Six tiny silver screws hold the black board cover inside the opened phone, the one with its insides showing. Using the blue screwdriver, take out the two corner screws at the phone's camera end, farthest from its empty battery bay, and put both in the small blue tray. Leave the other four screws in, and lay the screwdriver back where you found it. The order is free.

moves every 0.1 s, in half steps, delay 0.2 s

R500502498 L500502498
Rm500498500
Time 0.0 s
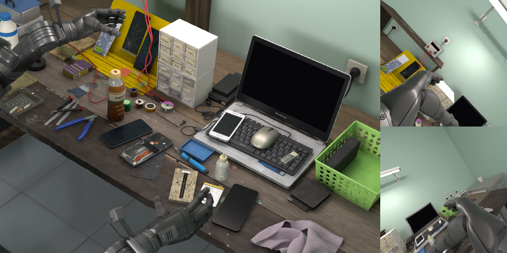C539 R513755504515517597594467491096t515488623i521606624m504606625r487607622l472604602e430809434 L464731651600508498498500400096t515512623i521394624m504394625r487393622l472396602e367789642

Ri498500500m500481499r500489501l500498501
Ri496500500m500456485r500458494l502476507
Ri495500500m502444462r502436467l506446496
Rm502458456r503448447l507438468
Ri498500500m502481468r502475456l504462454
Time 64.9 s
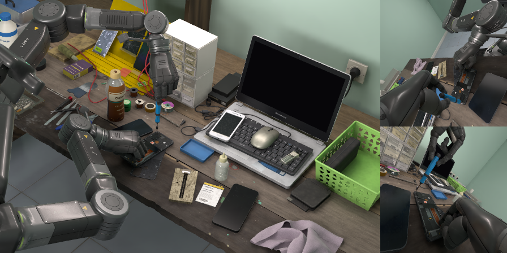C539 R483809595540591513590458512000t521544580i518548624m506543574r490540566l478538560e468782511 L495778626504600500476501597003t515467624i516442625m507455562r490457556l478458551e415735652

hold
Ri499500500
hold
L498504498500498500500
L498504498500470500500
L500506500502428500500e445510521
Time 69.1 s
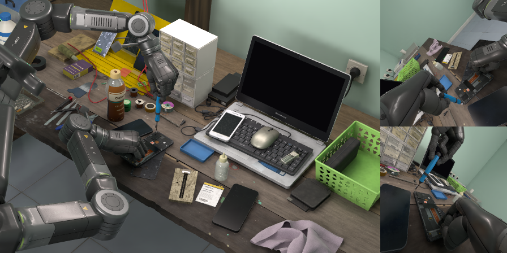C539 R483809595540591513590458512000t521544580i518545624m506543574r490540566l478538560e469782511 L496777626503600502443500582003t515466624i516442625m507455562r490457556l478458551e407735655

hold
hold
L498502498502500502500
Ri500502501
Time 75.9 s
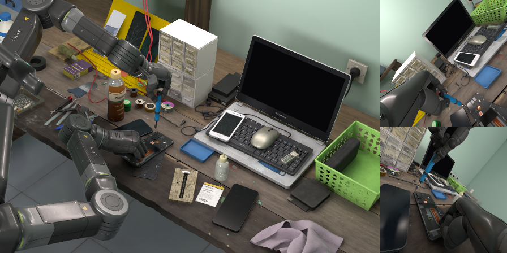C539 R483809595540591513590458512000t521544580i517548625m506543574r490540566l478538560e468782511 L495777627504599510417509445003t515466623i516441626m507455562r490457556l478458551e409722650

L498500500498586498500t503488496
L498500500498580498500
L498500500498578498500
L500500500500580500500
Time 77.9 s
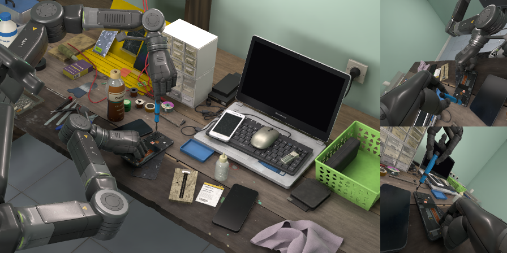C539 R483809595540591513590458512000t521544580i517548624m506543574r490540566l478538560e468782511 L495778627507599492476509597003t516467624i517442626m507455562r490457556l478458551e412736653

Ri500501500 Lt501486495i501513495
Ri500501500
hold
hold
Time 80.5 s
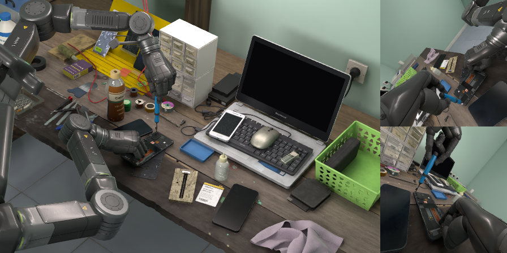C539 R483809595540591513590458512000t521544580i517548625m506543574r490540566l478538560e468782511 L494778627509600496441508580003t516467624i516442625m507455562r490457556l478458551e404737656

L500502494500418500500
L500504494500420500500
L498504494500420498500
L498504494502418500500e516470491
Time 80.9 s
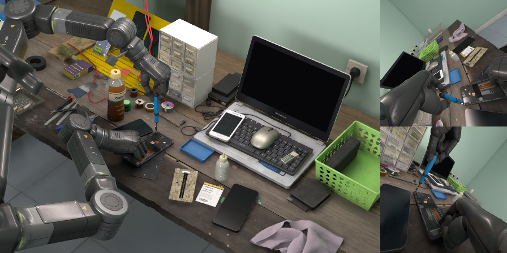C539 R483809595540591513590458512000t521544580i517548625m506543574r490540566l478538560e468782511 L494778627509600502405508531003t516467624i516442625m507455562r490457556l478458551e393737658

L500504494502414500500
L502504494502408500500
L500504496502402500500
L500504496502396500500
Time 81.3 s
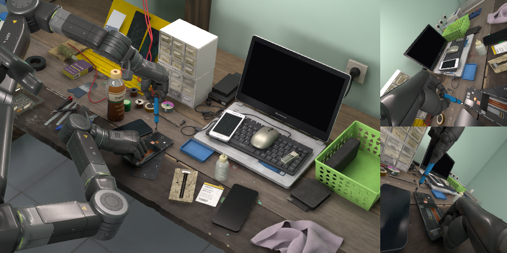C539 R483809595540591513590458512000t521544580i517548625m506543574r490540566l478538560e468782511 L494778626507599507404509472003t516467624i516442625m507455562r490457556l478458551e397730656

L502504496502392500500e603438431
Ri500499500 L504504496500392502500
L502504498500392502500
L502504498502394502500
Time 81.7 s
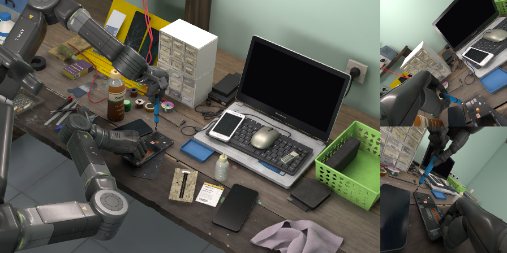C539 R483809595540591513590458512000t521544580i517548625m506543574r490540566l478538560e468782511 L494778626500599510450509414003t516467624i516442625m507455562r490457556l478458551e415715644

L500502498502402502500
L500496496502440500500
L498492496502488500500
L496492498500544500500e469498525
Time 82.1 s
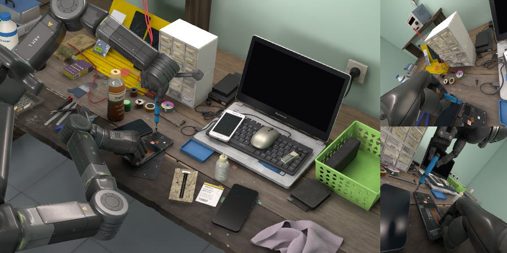C539 R483809595540591513590458512000t521544580i517548624m506543574r490540566l478538560e468782511 L495778626493599508518509402003t516467624i516442625m507455562r490457556l478458551e433712630

L494496498500584500500e436502553
L494498498500602500500
L494500498500606500500
L496500498500606500500
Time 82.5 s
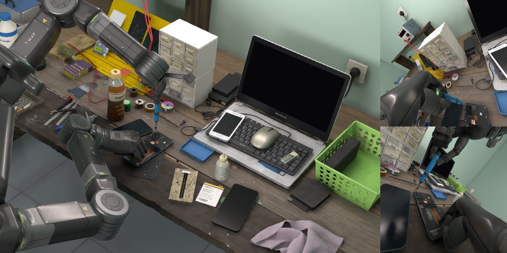C539 R483809595540591513590458512000t521544580i517548624m506543574r490540566l478538560e468782511 L494777626496599510480509402003t516467624i516442625m507455562r490457556l478458551e428712634

L496502498498604500500
L496500500498604500500
L496500502498602498500
L498500500500594498500
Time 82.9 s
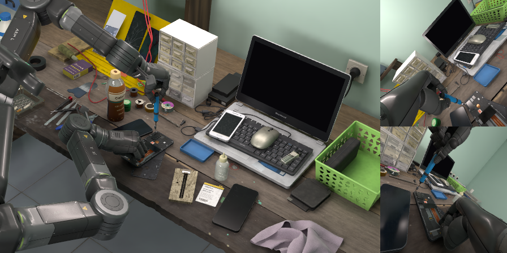C539 R483809595540591513590458512000t521544580i517547624m506543574r490540566l478538560e468782511 L494777626503599510418508444003t516467624i516442625m507455562r490457556l478458551e408719648

L498500502498584498500e457560524
L500500502498580498500
L500502502498580498500
L500500502498578500500
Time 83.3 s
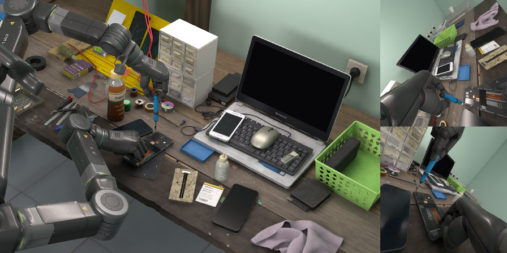C539 R483809595540591513590458512000t521544580i517547624m506543574r490540566l478538560e468782511 L494777627509599505401508508003t516467624i516442625m507455562r490457556l478458551e394733657

L500500502500582500500e528514501
L500500502500586500500
L500502502500590500500
L502500500498598500500e585492480
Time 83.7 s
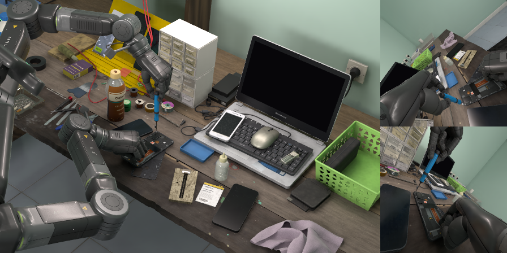C539 R483809595540591513590458512000t521544580i517547624m506543574r490540566l478538560e468782511 L494777627510600499422509562003t516467624i516442625m507455562r490457556l478458551e395737658

L502500496498588498500
L500500496498552498500
hold
hold
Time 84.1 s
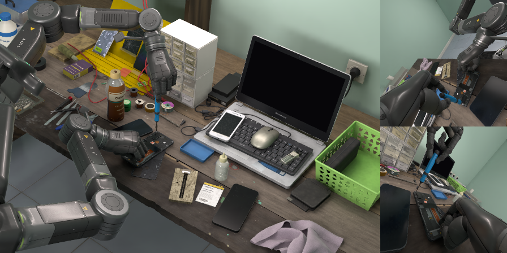C539 R483809595540591513590458512000t521544580i517547624m506543574r490540566l478538560e468782511 L495777627507599492473510596003t516467624i516442625m507455562r490457556l478458551e410737654

Ri500501500
L500502498
hold
Ri500499500 L500502498
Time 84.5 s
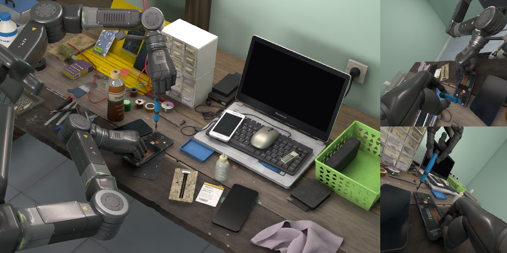C539 R483809595540591513590458512000t521544580i517547624m506543574r490540566l478538560e468782511 L494777627507599492476510597003t516467624i516442625m507455562r490457556l478458551e412736654

Ri500498500
Ri500499500
Ri500501500
hold
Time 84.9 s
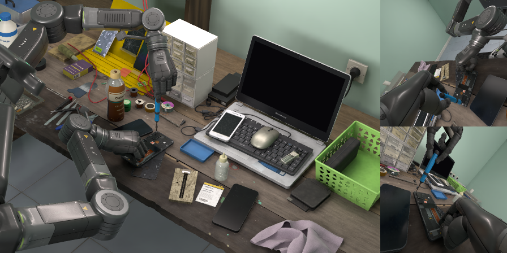C539 R483809595540591513590458512000t521544580i517547624m506543574r490540566l478538560e468782511 L495777627507599492476510596003t516467624i516442625m507455562r490457556l478458551e412736653

Ri500501500
L500502500
Ri500502501 L500502502
L500504502
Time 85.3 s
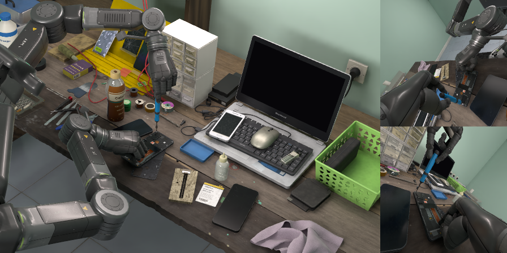C539 R483809595540591513590458512000t521544580i518546624m506543574r490540566l478538560e468782511 L495777627507599492476510596003t516467624i516442625m507455562r490457556l478458551e412736653

L498504500
L498506498
L498508498
hold
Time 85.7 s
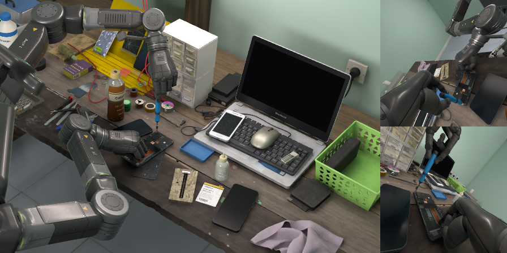C539 R483809595540591513590458512000t521544580i518547624m506543574r490540566l478538560e468782511 L495778628507599492476510596003t516467624i516442625m507455562r490457556l478458551e413737653

Ri499500500
hold
hold
L496504498502458500500
L494504496502416500500
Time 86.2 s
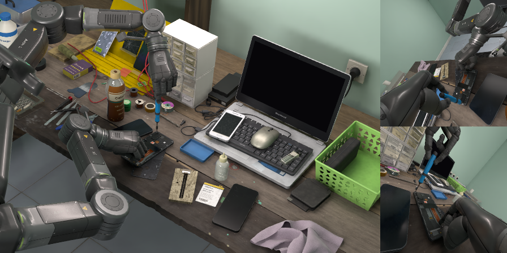C539 R483809595540591513590458512000t521544580i517548625m506543574r490540566l478538560e468782511 L495778628507599492476510596003t516467624i516442625m507455562r490457556l478458551e413737653

L492504496500404500500
Ri500501500 L494504494500410500500
L498504492500416498500
L498504492500420498500
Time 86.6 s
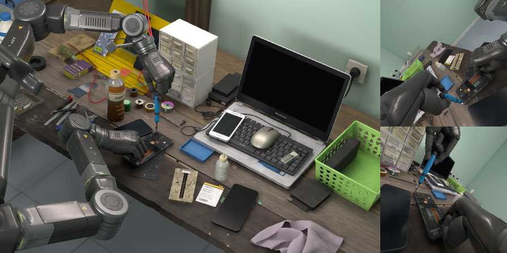C539 R482809595540591513590458512000t521544580i517548625m506543574r490540566l478538560e468782511 L494778628510599497429509570003t516467624i516442625m507455562r490457556l478458551e400738657

L496504494500422500500
L496504494502422500500
Ri499503501 L498504494502422500500
L500504494502420500500e533462486
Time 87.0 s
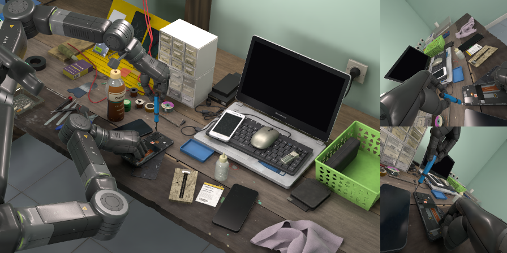C539 R483809595540591513590458512000t521544580i518546624m506543574r490540566l478538560e468782511 L494778627510599503402509519003t516467624i516442625m507455562r490457556l478458551e393737658

Ri499503501 L500504494502410500500
L500504494502400500500e578436462
L502504494502394500500
L502504496502392500500
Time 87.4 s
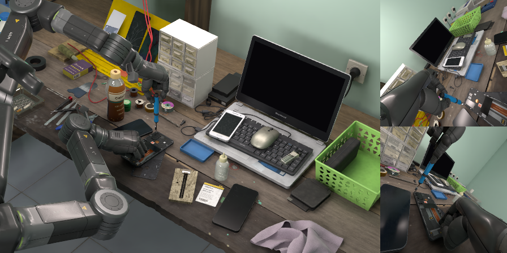C539 R483809595540591513590458512000t521544580i517548625m506543574r490540566l478538560e468782511 L494778627506599509410510458003t516467624i516442625m507455562r490457556l478458551e399729655

L502504496502392502500
L502504496502392502500
L502504496502392502500e597490429
L502504496502400502500
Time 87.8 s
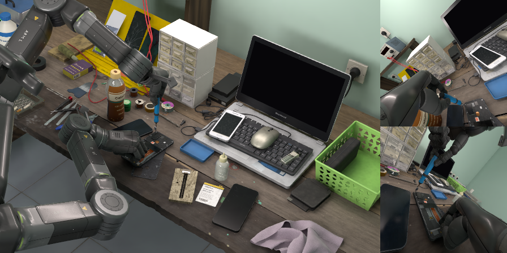C539 R483809595540591513590458512000t521544580i517549625m506543574r490540566l478538560e468782511 L495778626499599511465510407003t516467624i516442625m507455562r490457556l478458551e419715642

L500498496500436502500
Ri500499500 L498492496500484502500
L494492498500538502500
L494496498500582500500
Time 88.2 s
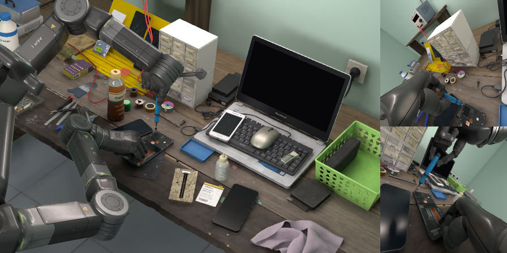C539 R483809595540591513590459512000t521544580i517549625m506543574r490540566l478538560e468782511 L495778626493599509521510403003t516467624i516442625m507455562r490457556l478458551e435714630

L492498498500602500500
L492500498500606500500e407526572
L494502498500606500500e401548577
L496502500498606500500
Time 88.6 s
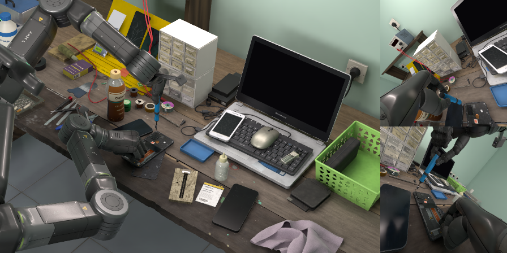C539 R483809595540591513590458512000t521544580i517548625m506543574r490540566l478538560e468782511 L494777626498599512463510407003t516467624i516442625m507455562r490457556l478458551e424713638

L496500502498604500500
L496500502500602500500
L496500502500594498500
L498500504498586498500
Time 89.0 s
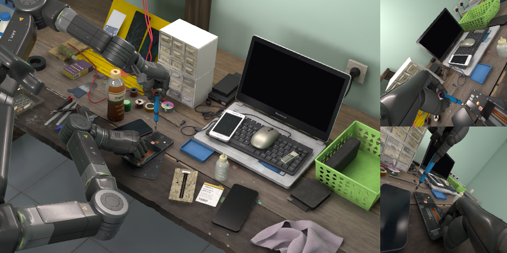C539 R483809595540591513590458512000t521544580i517548625m506543574r490540566l478538560e468782511 L494777627506599509409509459003t516467624i516442625m507455562r490457556l478458551e403725652

L500500504498582500500t501486495
L500500504498578500500e492532508
L500500502498578500500
L500500502498582500500
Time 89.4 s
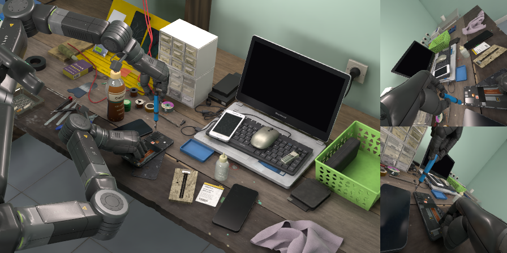C539 R483809595540591513590458512000t521544580i517548625m506543574r490540566l478538560e468782511 L494777627510599504403509521003t516467624i516442625m507455562r490457556l478458551e393736657

L502500502500586500500e546504496
L502500502500592500500
L502502500500598500500
L504500498498590498500
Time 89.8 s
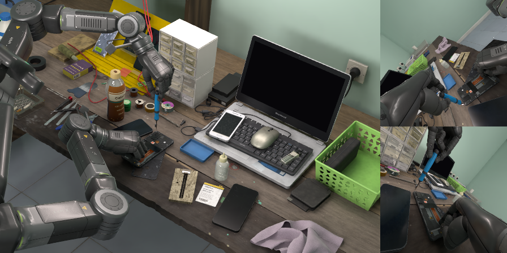C539 R483809595540591513590458512000t521544580i517548625m506543574r490540566l478538560e468782511 L494777628509600497432508573003t516466624i516442625m507455562r490457556l478458551e398738658

L502500496498556498500
L500500498500520500500
Ri500499500
L496500498
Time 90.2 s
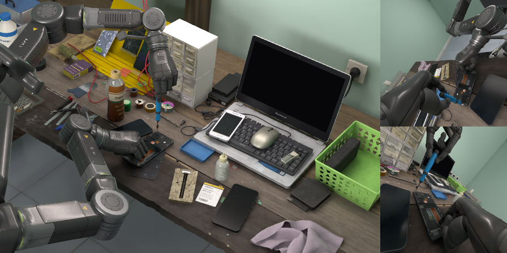C539 R483809595540591513590458512000t521544580i517548625m506543574r490540566l478538560e468782511 L495777628507599491477510597003t516466624i516442625m507455562r490457556l478458551e413737654

hold
Ri500501500 L496502496
L494502496
L494504496
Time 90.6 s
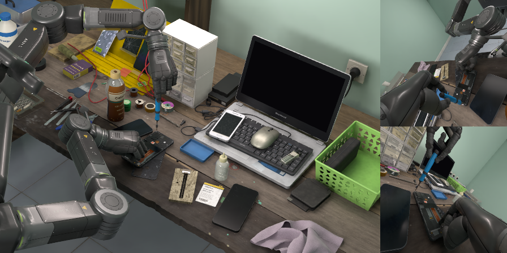C539 R483809595540591513590458512000t521544580i517546624m506543574r490540566l478538560e468782511 L495777628507599492477510597003t516466624i516442625m507455562r490457556l478458551e413736653

Ri500502501 L498506498
Ri500502501 L498508498
L498506498
L498504498
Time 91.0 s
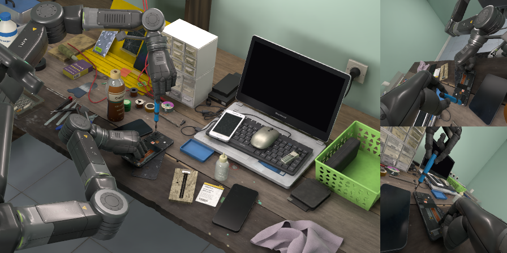C539 R483809595540591513590458512000t521544580i518546624m506543574r490540566l478538560e468782511 L494778628507599492476509597003t516466624i516442625m507455562r490457556l478458551e412737654

Ri499501500
hold
hold
Ri499502501 L498498498
L498492496
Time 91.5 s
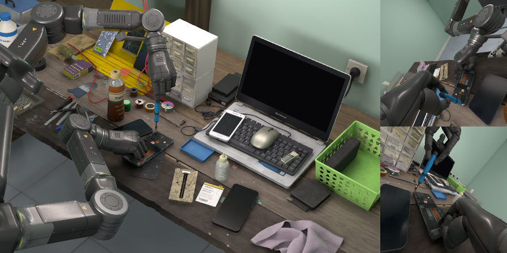C539 R483809595540591513590458512000t521544580i517546624m506543574r490540566l478538560e468782511 L494778628507599492476509597003t516466624i516442626m507455562r490457556l478458551e412737654

hold
hold
hold
hold
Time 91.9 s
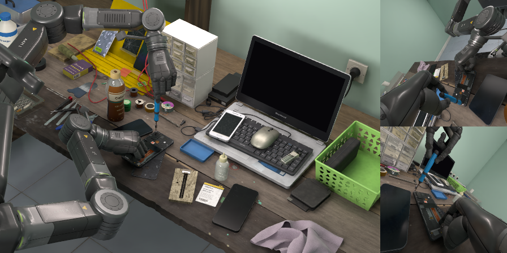C539 R483809595540591513590458512000t521544580i517548625m506543574r490540566l478538560e468782511 L494777628507599492476509597003t516466624i516442626m507455562r490457556l478458551e412737654

hold
hold
L498498498
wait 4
L500502496
L502504494
L500506496
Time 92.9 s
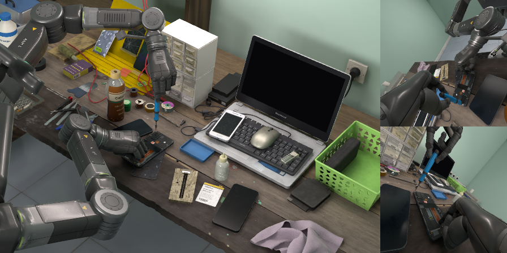C539 R483809595540591513590458512000t521544580i517548625m506543574r490540566l478538560e468782511 L494777628507599492476509597003t516466624i516442626m507455562r490457556l478458551e412736654

L498506498
L498506498
hold
Ri500499500
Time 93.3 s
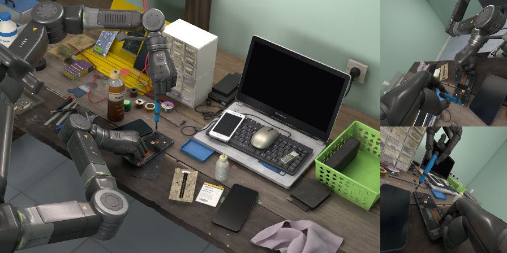C539 R483809595540591513590458512000t521544580i517548625m506543574r490540566l478538560e468782511 L495778627507599492476509597003t516466624i516442626m507455562r490457556l478458551e413737654

hold
hold
L498504498
Ri500501500 L498504498500492500500
L498504498500456500500
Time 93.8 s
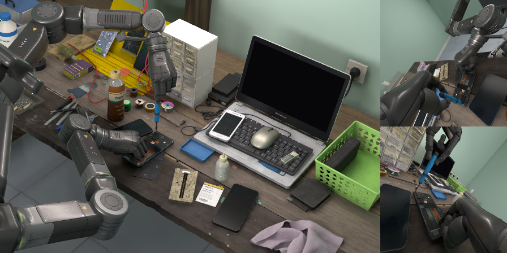C539 R483809595540591513590458512000t521544580i517547624m506543574r490540566l478538560e468782511 L495778627507599492476509597003t516466624i516442626m507455562r490457556l478458551e413737654

L496504498500418500500
L494504498500408500500
Ri499503501 L496504496500410500500
L498504494500414500500
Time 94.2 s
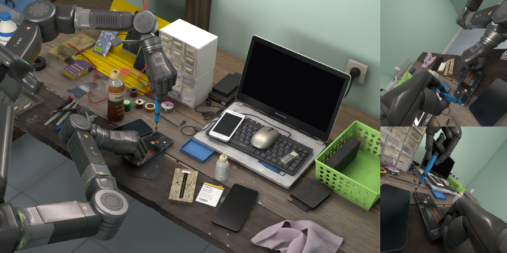C539 R483809595540591513590458512000t521544580i518546624m506543574r490540566l478538560e468782511 L495778627509599495449509585003t516466624i516442626m507455562r490457556l478458551e404738656

L498504494500418498500
Ri500503501 L498504496500420498500e482498501
L498504496500418500500
L498504496500418500500
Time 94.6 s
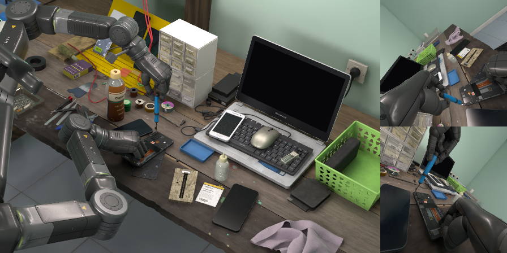C539 R483809595540591513590458512000t521544580i517547624m506543574r490540566l478538560e468782511 L494778627510599501408509539003t516466624i516442626m507455562r490457556l478458551e393738658

L500504496502416500500
Ri499501500 L500504496502408502500e557444475
L500504496500400502500
L500504496500396500500
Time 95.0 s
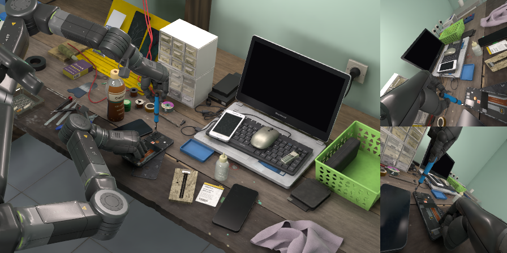C539 R483809595540591513590458512000t521544580i517549625m506543574r490540566l478538560e468782511 L494778627508599506402509480003t516466624i516442626m507455562r490457556l478458551e396732656

Ri499503501 L500504496502394500500
L500504498502392502500
L500504498502392502500t503487496
L500504498502392502500e591490434
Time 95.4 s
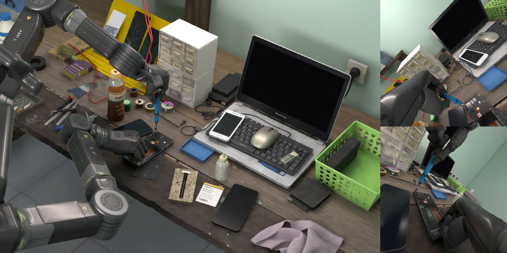C539 R483809595540591513590458512000t521544580i517547624m506543574r490540566l478538560e468782511 L494778627502600509441509420003t516466624i516442626m507455562r490457556l478458551e414718646

Ri499500500 L500502496502402502500
Ri500499500 L498496496500440502500
L496492496500488500500
Ri500499499 L494492498500544500500
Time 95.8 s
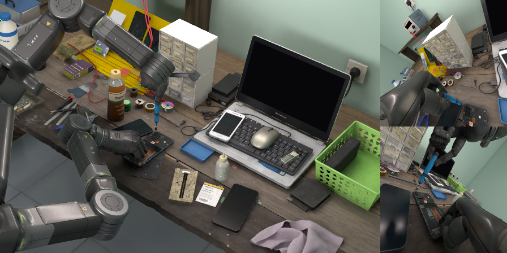C539 R483809595540591513590458512000t521544580i517550625m506543574r490540566l478538560e468782511 L495778627495599509513509401003t516466624i516442626m507455562r490457556l478458551e433715632

L496496498500584500500
Ri500499500 L496498498500602500500
Ri500497499 L496500498500606500500e409530570
L496502498500606500500
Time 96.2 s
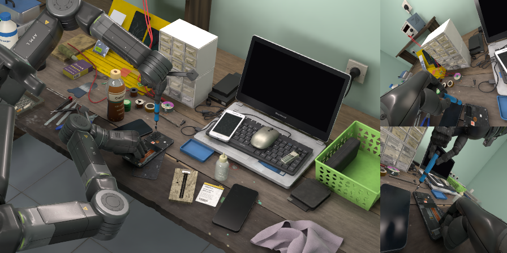C539 R483809595540591513590458512000t521544580i517548624m506543574r490540566l478538560e468782511 L494777627496599509490509401003t517466624i516442626m507455562r490457556l478458551e427713636

Ri500499500 L498502498500604498500
Ri500502501 L498500498500604498500
L498500500500602498500t501487496
L498500500500594498500
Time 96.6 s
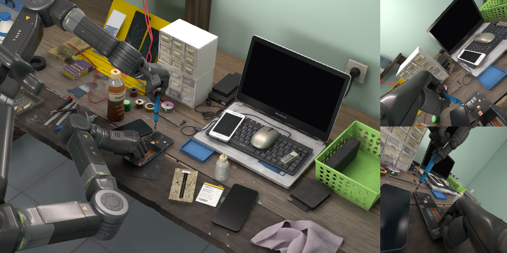C539 R483809595540591513590458512000t521544580i518546624m506543574r490540566l478538560e468782511 L494777627503599510424509436003t517466624i516442626m507455562r490457556l478458551e408722650

L498500500500586498500
L500500502498580500500e477540513
L500500502498578500500
L500500502498578500500
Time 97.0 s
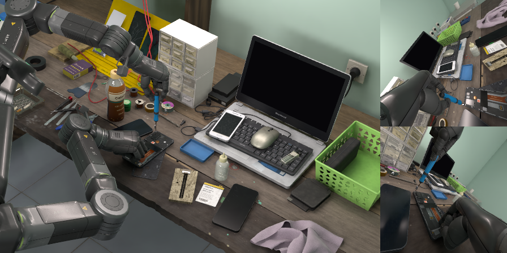C539 R483809595540591513590458512000t521544580i518548625m506543574r490540566l478538560e468782511 L494777627509599506400509501003t516466624i516442626m507455562r490457556l478458551e394735657

L500500500500582498500e526514501
L500500500500586498500
L500502500500590500500
L500498498500598500500
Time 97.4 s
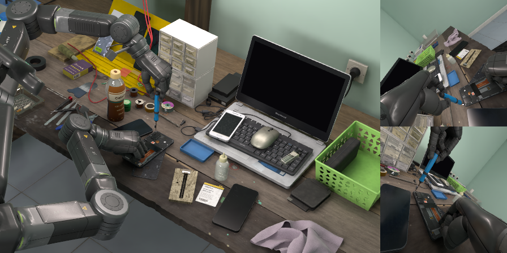C539 R483809595540591513590458512000t521544580i518548625m506543574r490540566l478538560e468782511 L495777627510599499417509555003t516466624i516442626m507455562r490457556l478458551e395739658

L500500496500588500500
L500500496498552500500
hold
hold
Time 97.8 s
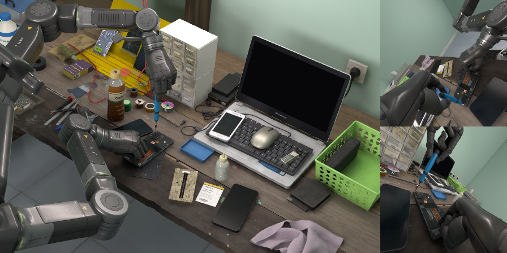C539 R483809595540591513590458512000t521544580i518548625m506543574r490540566l478538560e468782511 L495777627507599493469509595003t516466624i516442626m507455562r490457556l478458551e410736654

hold
hold
hold
L500502498
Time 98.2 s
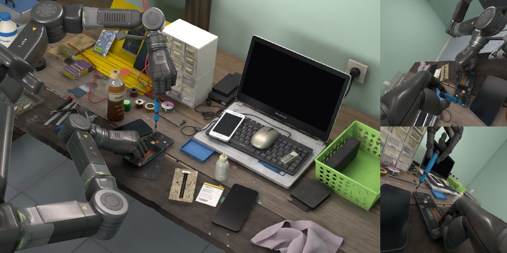C539 R483809595540591513590458512000t521544580i518548625m506543574r490540566l478538560e468782511 L494777627507599491476510597003t516466624i516442626m507455562r490457556l478458551e413736653

hold
hold
L500502500
hold
L500504500
